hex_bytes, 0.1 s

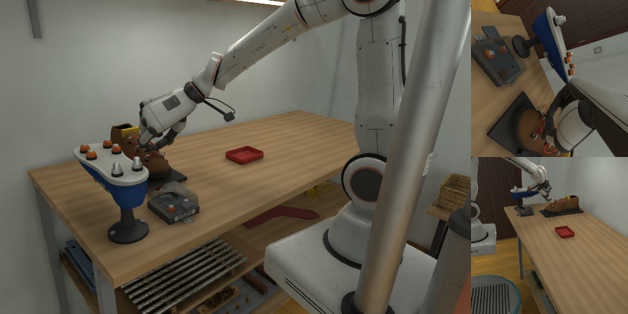R -222 336 875, -38 83 41, -72 1 -69, 0, tips 24 55 155, 26 75 157, 9 64 89, -15 61 80, -31 59 72. Base. Camera 445, 2 37 93, 100 -4 0

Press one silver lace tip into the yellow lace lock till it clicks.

7D881379C7FB823802FFF800800800800800800800800800800800800800800800800800800
